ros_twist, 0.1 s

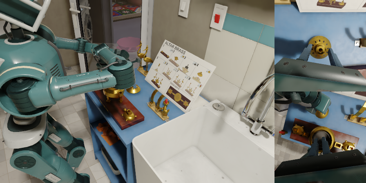R 395 102 177, 28 27 -92, 70 -71 0, 13. L 538 202 52, 31 0 -95, 0 -100 0, 55. Base. Camera 216 -840 786, 26 77 -59, 95 -31 2

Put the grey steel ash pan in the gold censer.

right_twist: {linear: {x: -0.002, y: 0.001, z: -0.056}, angular: {x: 0.00, y: 0.00, z: 0.00}}
right_gripper: {position: 0.000}
left_twist: {linear: {x: 0.000, y: 0.000, z: 0.000}, angular: {x: 0.00, y: 0.00, z: 0.00}}
left_gripper: {position: 0.055}
cmd_vel: {linear: {x: 0.000, y: 0.000}, angular: {z: 0.00}}
